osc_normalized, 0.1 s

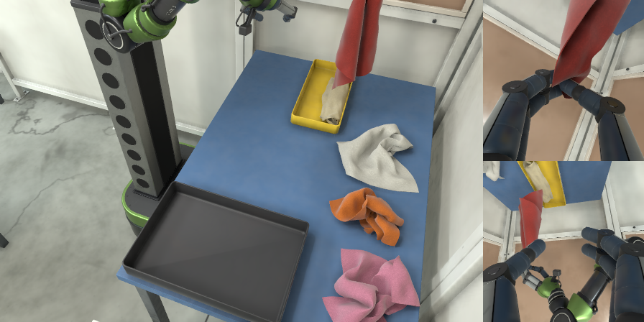R 430 -140 450, 7 70 -71, -100 7 -3, 45, tips 0 -32 146, 12 31 147, -12 31 147. L 613 124 463, 78 0 -62, -27 90 -34, 0, tips 0 4 142, 12 -6 145, -12 -6 145. Base. Camera 665 -932 892, -24 61 -75, 93 37 0

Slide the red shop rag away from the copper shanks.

[0.000, 0.000, 0.000, 0.000, 0.000, 0.000, 0.29, 0.000, 0.000, 0.000, 0.000, 0.000, 0.000, 0.000, 0.000, 0.000, -0.003, 0.000, 0.001, 0.000, 0.000, 0.000, 1.00, 0.000, 0.000, 0.000, 0.000, 0.000, 0.000, 0.000, 0.000, 0.000, 0.000, 0.000, 0.000]
